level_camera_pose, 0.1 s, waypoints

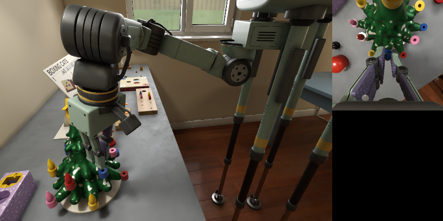R -140 268 290, -18 98 9, 50 1 87, 11. Base. Camera 422, 0 48 88, 100 -1 0
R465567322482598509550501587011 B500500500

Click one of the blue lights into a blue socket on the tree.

R465569323482598509550501587000
